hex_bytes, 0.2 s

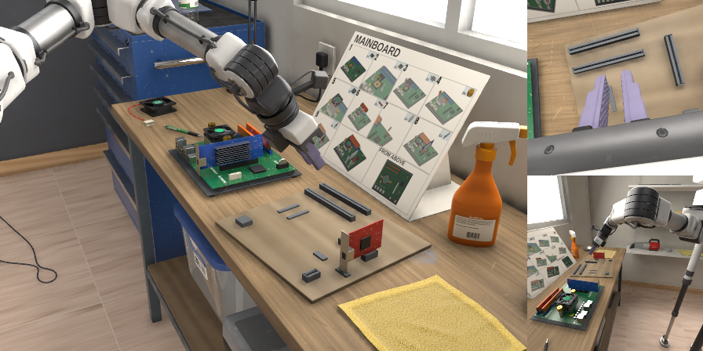R 85 430 936, 48 82 32, 54 1 -84, 16. Base. Camera 1363, 0 44 90, 100 1 0

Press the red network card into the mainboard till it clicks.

7E3A6183B8117F77DCDBD800800800
